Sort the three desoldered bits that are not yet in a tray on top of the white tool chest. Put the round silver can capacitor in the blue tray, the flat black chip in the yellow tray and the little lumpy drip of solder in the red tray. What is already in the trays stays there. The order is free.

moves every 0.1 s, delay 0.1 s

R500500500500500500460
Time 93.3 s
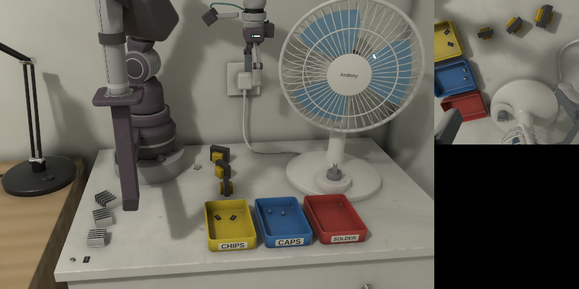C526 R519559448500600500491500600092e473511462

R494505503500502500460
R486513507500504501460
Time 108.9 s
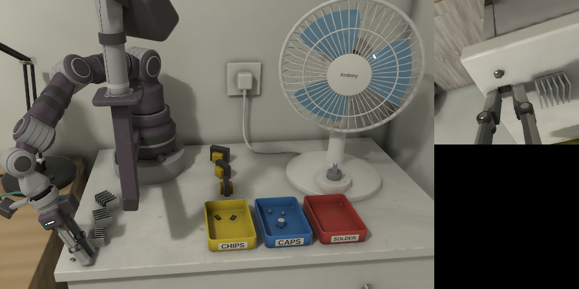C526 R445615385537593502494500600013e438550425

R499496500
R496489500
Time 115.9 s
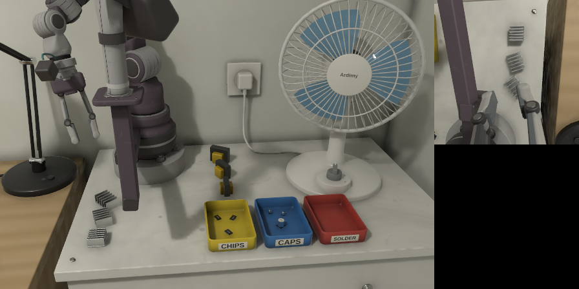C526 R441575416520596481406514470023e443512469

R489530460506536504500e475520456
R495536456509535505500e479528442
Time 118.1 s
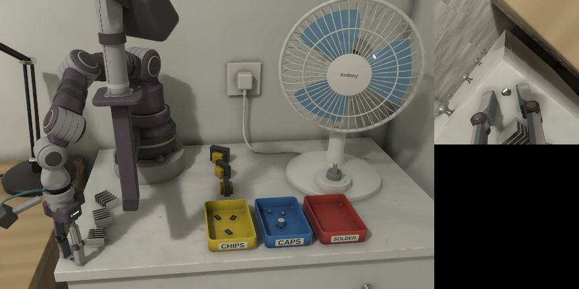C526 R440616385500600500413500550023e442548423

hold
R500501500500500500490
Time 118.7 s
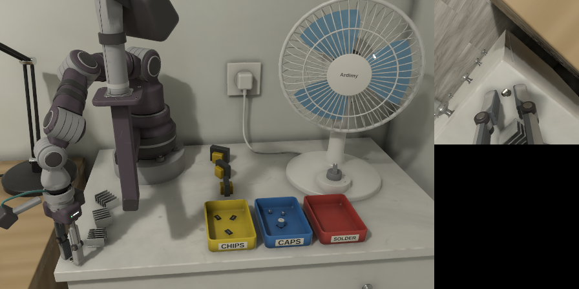C526 R440616385500600500413500550014e442548423

hold
hold
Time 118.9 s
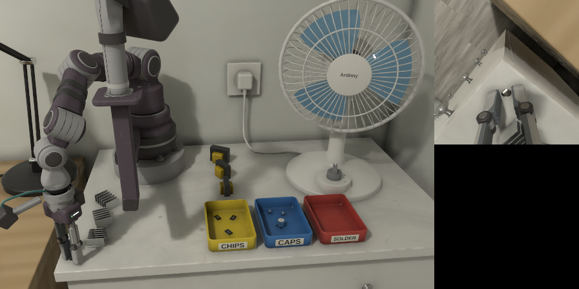C526 R440616385500600500413500550013e442548423

hold
hold
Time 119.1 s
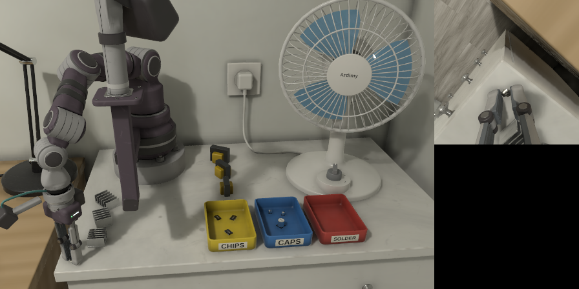C526 R440616385500600500413500550010e442548423

hold
R500495500
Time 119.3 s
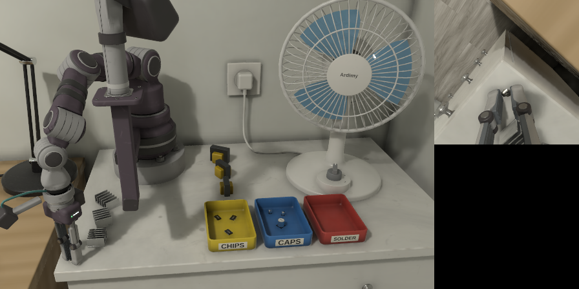C526 R440616385500600500413500550010e442548423

R500488500
R500478500500500500497
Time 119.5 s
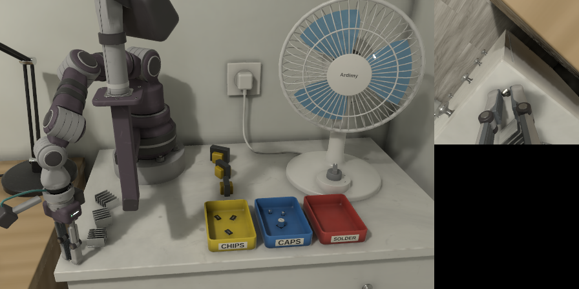C526 R440615385500600500413500550010e442548423

R500473500
R500479500
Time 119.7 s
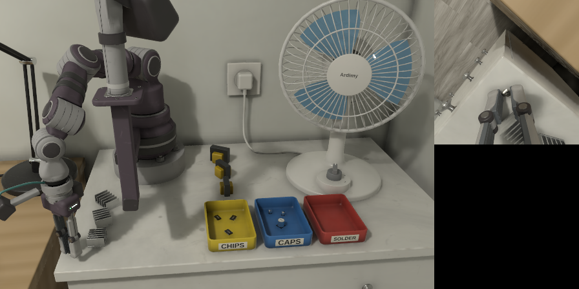C526 R440611385500600500413500550010e442546423

hold
hold
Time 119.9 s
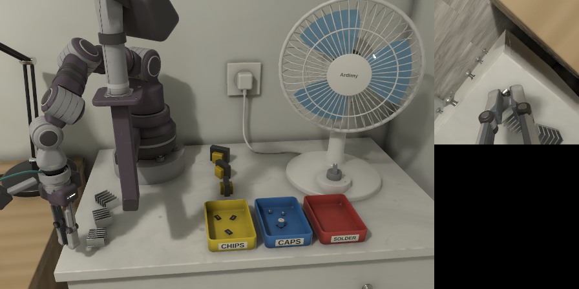C526 R440607385500600500413500550010e443543424

hold
R500500500
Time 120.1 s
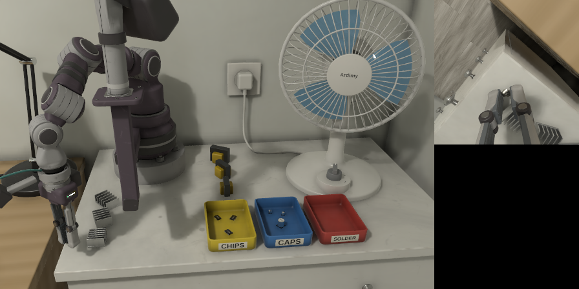C526 R440607385500600500413500550009e443543424

hold
hold
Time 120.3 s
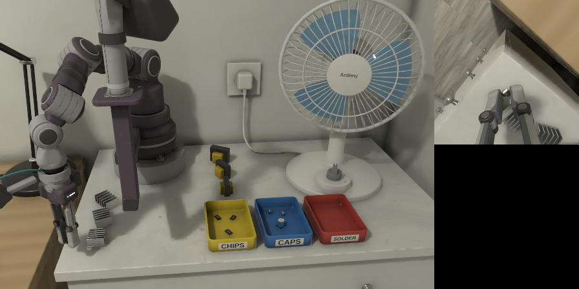C526 R440607385500600500413500550009e443543424

R497492511499497498500
R494484523498494496500
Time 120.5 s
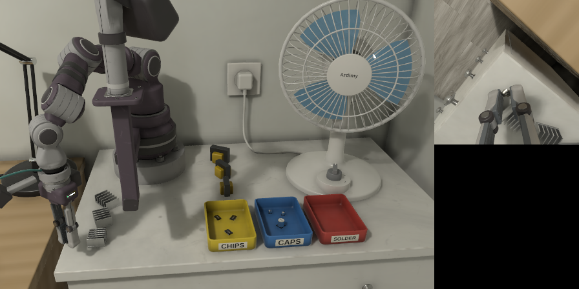C526 R440607385500600500413500550009e443543424

R490477538497489494500
R488475549497485493500e459475552
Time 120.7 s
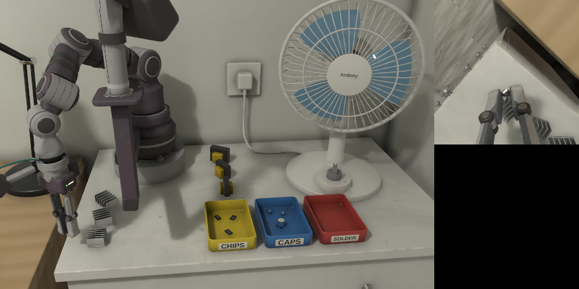C526 R438603390503600499411503546009e438540428

R487474556497481491500
R488474559498479491500
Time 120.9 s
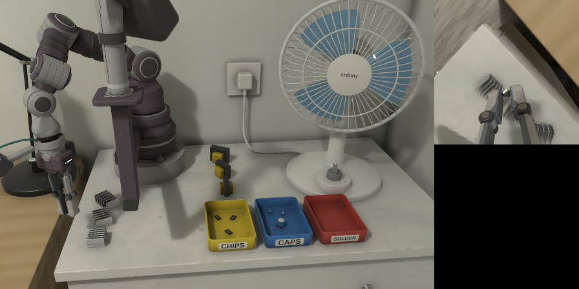C526 R436598399508600497407509537009e430535436

R493473560500476492500
R499471560501474493500
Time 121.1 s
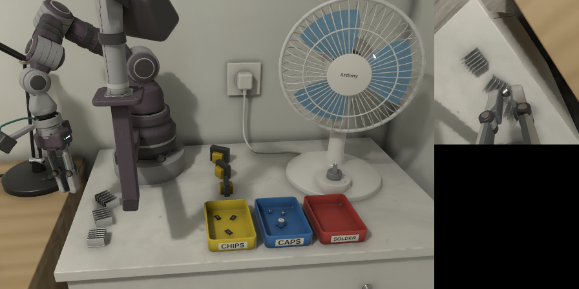C526 R434594410514599496404514524009e425531448

R509468556503472495500
R519466551504470498500
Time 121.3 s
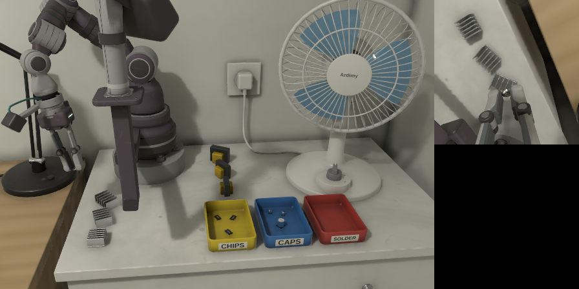C526 R434588420518598499402518508009e425526458

R533466540505469502500
R544466529504469506500
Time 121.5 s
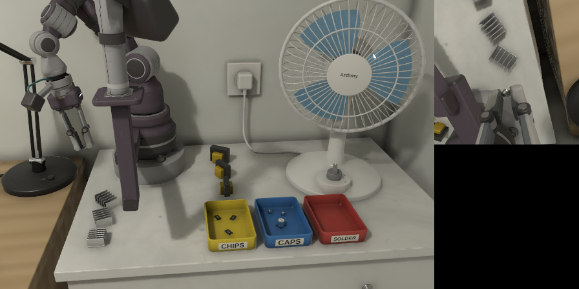C526 R438582429518598504402518490010e429521466

R552468517503470509500
R556471508501472511500
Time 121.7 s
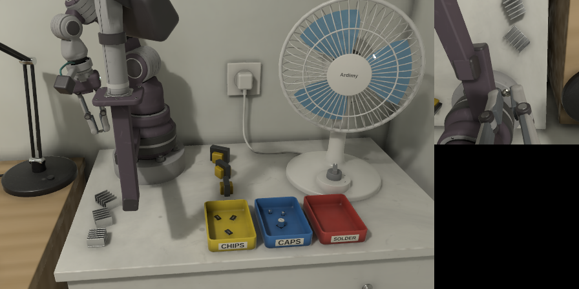C526 R446576434512599509405514472010e434518470

R559474500499474512500
R561476495498476511500
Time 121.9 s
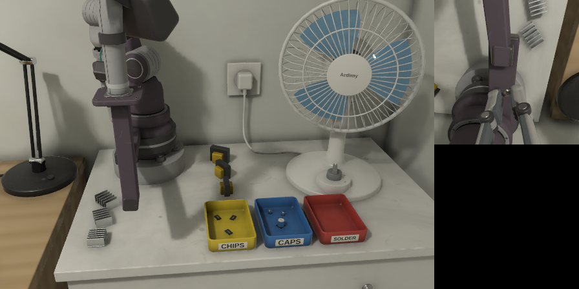C526 R456571435502599511410506456010e438515469

R562479492497477510500
R563482489495477509500
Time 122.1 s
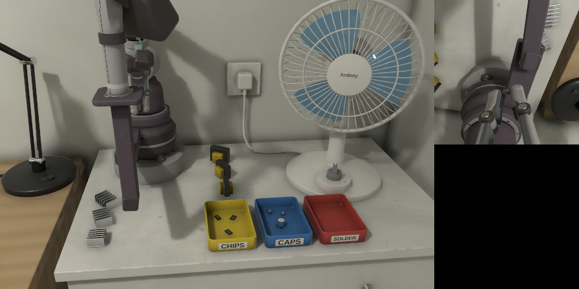C526 R467566433492599509418499443010e444512465

R564485486494477508500
R564488484493477506500
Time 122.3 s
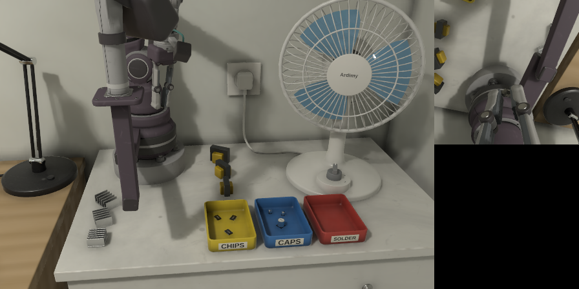C526 R478563431485599504427492432010e454509463

R564494482493477503500
R564501481494476499500
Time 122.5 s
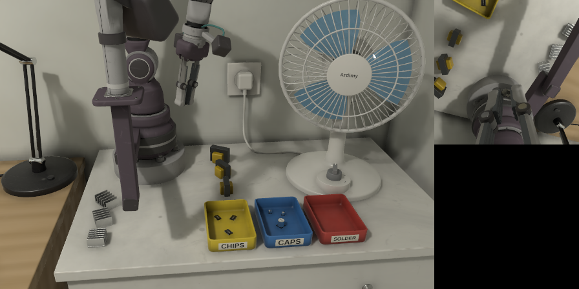C526 R490562428480598498438486423010e466509463

R562513481496475494500
R559523482499475489500
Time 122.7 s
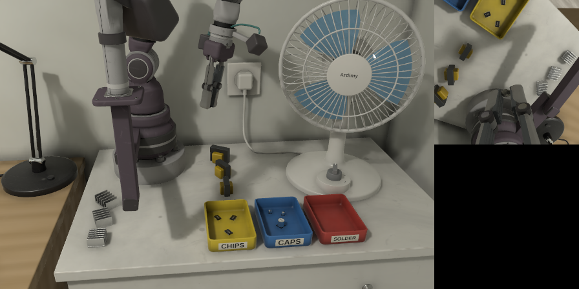C526 R501562425481598492450483415010e475511462

R555533483502477484500
R552538485504479480500
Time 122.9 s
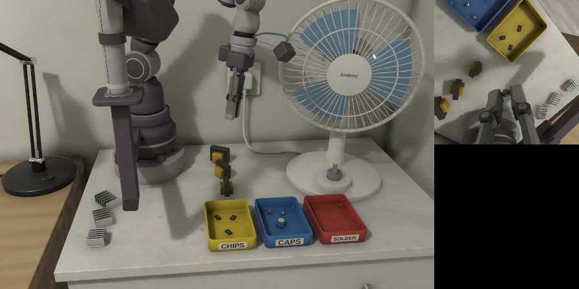C526 R511567421488599489462485409010e480513459

R552540488505481478500
R553539490504482477500
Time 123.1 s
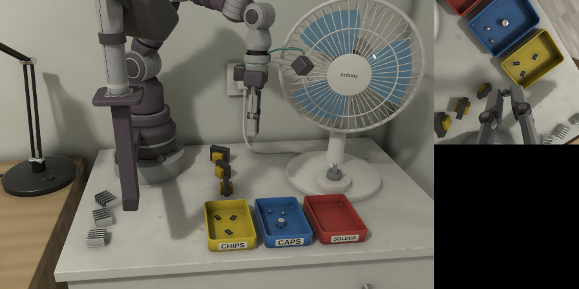C526 R520575419501600491473492404010e483516453

R554538491503484478500
R554538492501487480500
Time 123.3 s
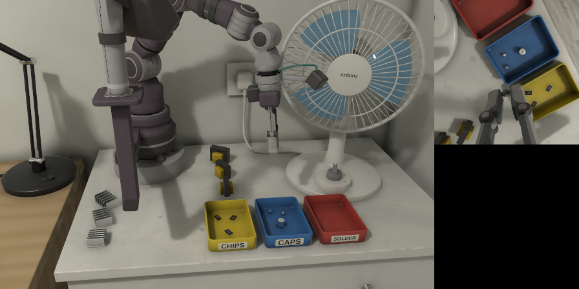C526 R529582417515599495483498402009e485520448

R552540493500489482500
R547543494499491484500
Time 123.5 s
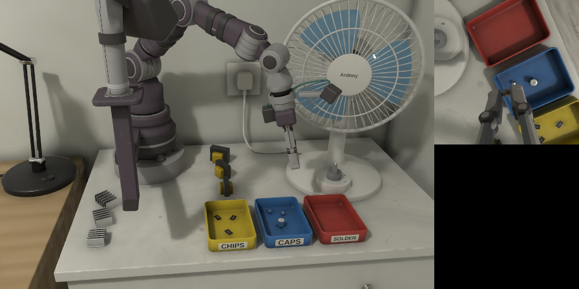C526 R539589416526596498490500400009e489525444

R538544495499493487500
R528544496499496490500
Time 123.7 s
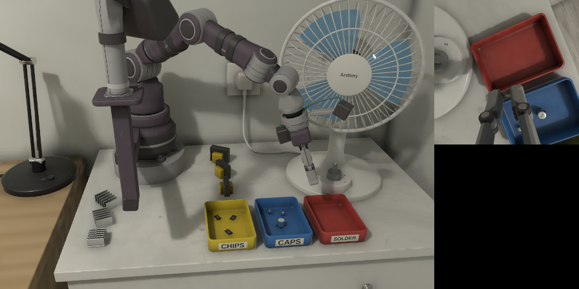C526 R547597415535594499496501400009e493533440

R518539498499498493500
R510533498499499496500
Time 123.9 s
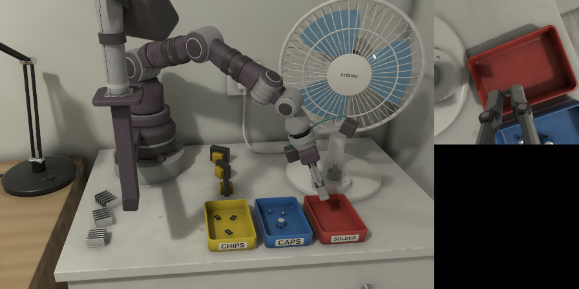C526 R551605414540592500498501400010e496540438

R505524499
R503517500
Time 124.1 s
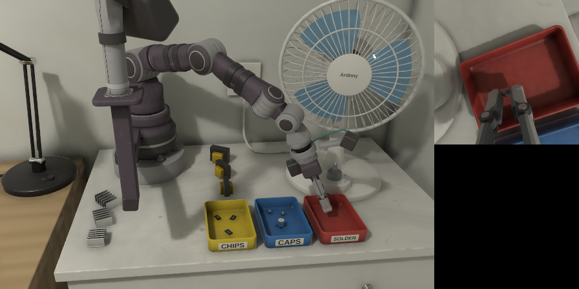C526 R553611414542591500498501400010e497545437

R502509500
R501504500499500499513
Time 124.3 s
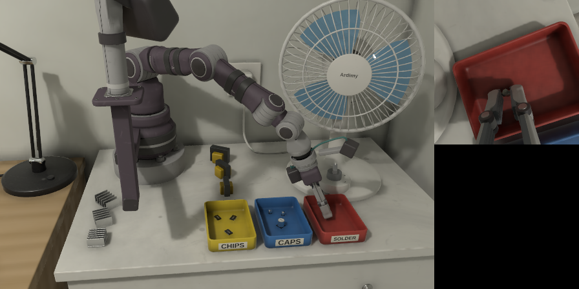C526 R553614414542591500499501400010e498548436

hold
hold
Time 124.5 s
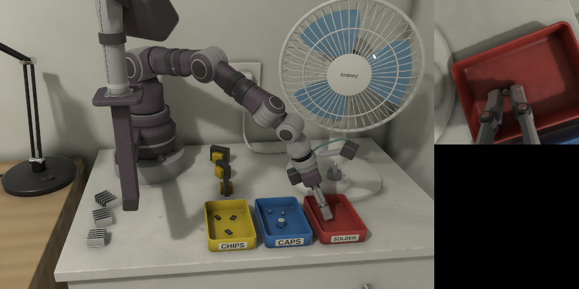C526 R553614414542591499498500400011e498549436

hold
hold
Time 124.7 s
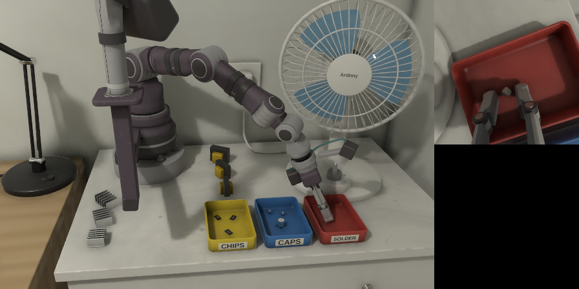C526 R553614414543590499499500400022e498549437

hold
hold
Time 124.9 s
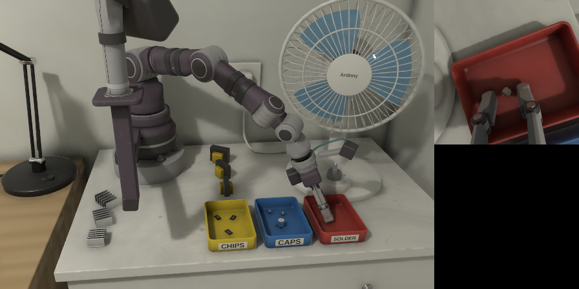C526 R553614414543590499499500400023e498549437

hold
R500486500
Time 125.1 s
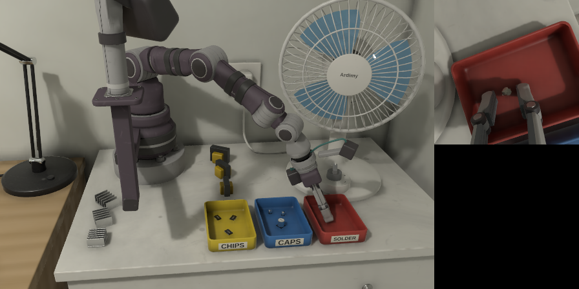C526 R553614414543590499499500400023e498549437

R499472501
R494458503
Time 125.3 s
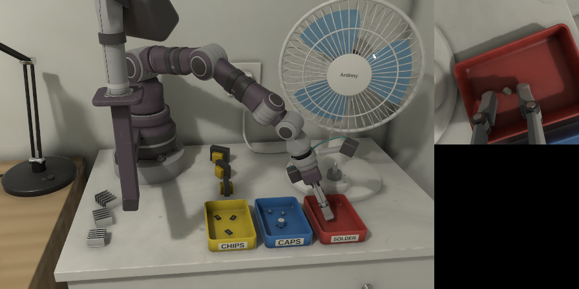C526 R553612414543590499499500400023e498548437

R488452506500500501540
R484457509500500501540
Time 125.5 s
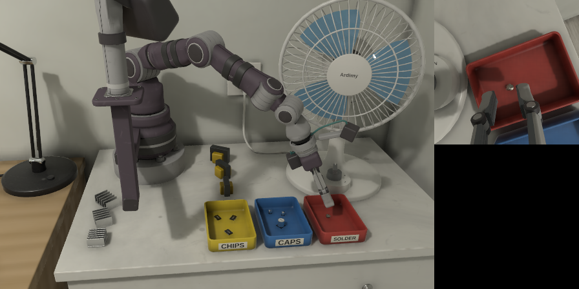C526 R552604414543590499498500400023e496542437

R483469510501500500540
R487483508501500500540
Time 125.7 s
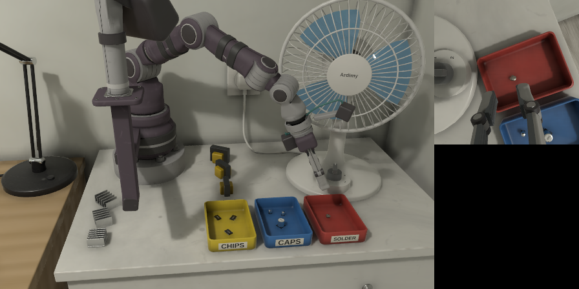C526 R549596416542591499498499400023e493534439

R493493504500500500540
R498499501500500501540
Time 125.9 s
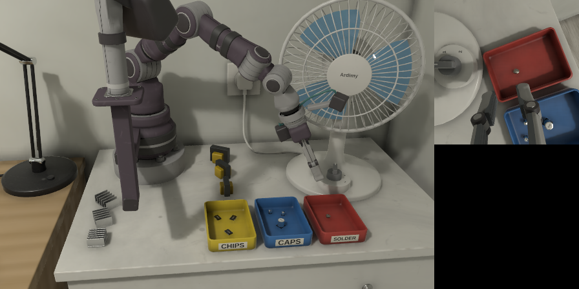C526 R547593418543590499498500400024e491530440

R500500500500500500540
R500500500500500500540
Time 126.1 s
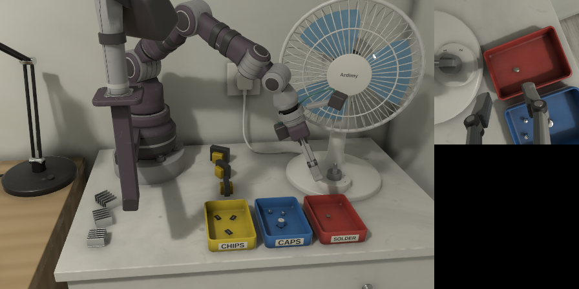C526 R547593418542591499498500400038e491529441

R500500500500500500540
R500500500500500500540
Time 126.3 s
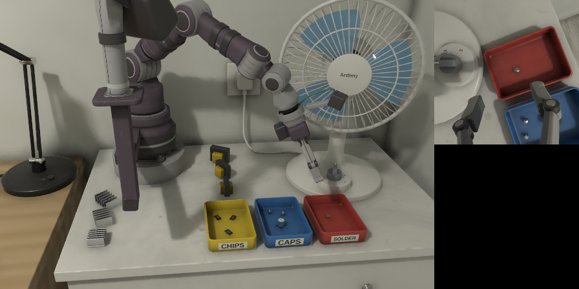C526 R547593418542591499498500400055e491529441

R500500500500500500532
hold
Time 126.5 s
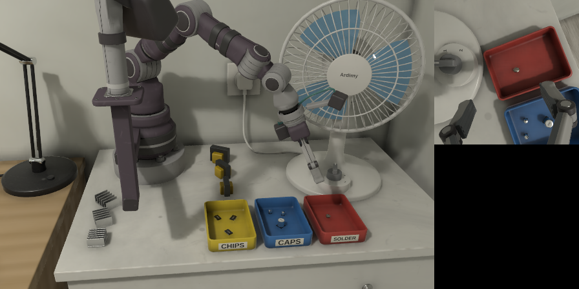C526 R547593418542591499498500400073e491529441

hold
hold
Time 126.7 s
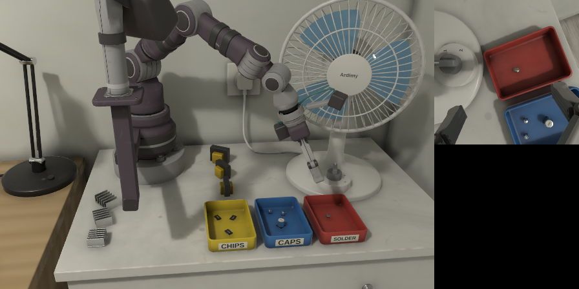C526 R547593418542591499498500400090e491529441

hold
hold
